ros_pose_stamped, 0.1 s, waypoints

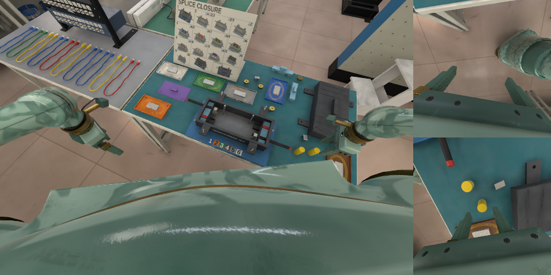R 243 -503 85, 1 1 -100, 87 -49 1, 47. L 331 326 145, 0 -1 -100, -76 -65 1, 110. Base. Camera 104 -6 614, 40 -4 -92, -10 -99 0
right_pose: {position: {x: 0.2433, y: -0.5031, z: 0.0850}, orientation: {x: -0.864, y: -0.503, z: -0.007, w: 0.000}}
right_gripper: {position: 0.0474}
left_pose: {position: {x: 0.3312, y: 0.3257, z: 0.1453}, orientation: {x: 0.908, y: -0.420, z: 0.001, w: 0.003}}
left_gripper: {position: 0.1100}
base: {forward: 0.0000, left: 0.0000, turn_left: 0.000}

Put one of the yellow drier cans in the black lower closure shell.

right_pose: {position: {x: 0.2436, y: -0.5032, z: 0.0726}, orientation: {x: -0.865, y: -0.502, z: -0.006, w: 0.001}}
left_pose: {position: {x: 0.3312, y: 0.3257, z: 0.1447}, orientation: {x: 0.908, y: -0.418, z: 0.000, w: 0.002}}
